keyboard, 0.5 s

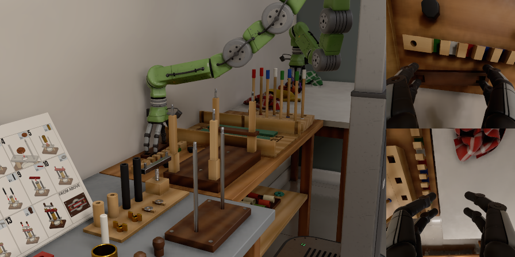R 496 393 2218, 0 100 1, 50 0 87, 55, tips 19 -35 147, 18 35 147, -18 35 147, -18 -35 147. L -134 511 1656, -1 100 0, -39 0 -92, 125, tips 18 70 147, 18 -70 146, -18 -70 146, -18 70 146. Base. Camera 1301, 0 26 96, 100 2 0

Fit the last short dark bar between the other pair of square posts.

L> f14
